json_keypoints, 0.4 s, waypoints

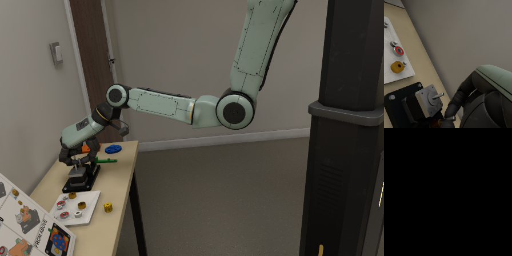R 556 362 892, 35 4 -94, 27 95 14, 0, tips 22 43 128, 25 65 131, 8 54 76, -13 51 67. Base. Camera -307 644 1313, 69 -62 -36, -68 -73 -6
{"arm": {"points": [514.1, 357.0, 1003.9, 553.6, 352.1, 890.3, 558.9, 371.1, 893.1], "thumb": [22.5, 43.1, 128.4], "index": [25.1, 64.7, 130.6], "middle": [8.4, 53.8, 76.3], "ring": [-13.3, 51.0, 67.1]}, "base": [0.0, 0.0, 0.000]}

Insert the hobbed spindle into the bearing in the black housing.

{"arm": {"points": [513.6, 356.7, 1000.0, 553.1, 351.7, 886.4, 558.6, 371.1, 889.2], "thumb": [23.4, 48.4, 126.3], "index": [25.6, 60.5, 127.6], "middle": [8.4, 53.9, 76.3], "ring": [-13.3, 50.5, 67.8]}}
